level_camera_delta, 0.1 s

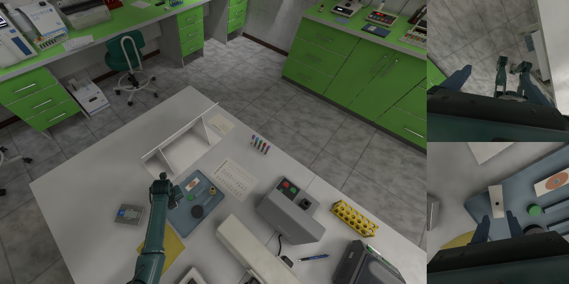R -174 825 207, 1 100 0, 85 0 52, 37. L -937 546 -29, 0 100 0, 99 0 10, 110. Base. Camera 860, 1 84 55, 100 -1 0

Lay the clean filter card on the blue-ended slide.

R500502500500502500505 L500500500 B500500500
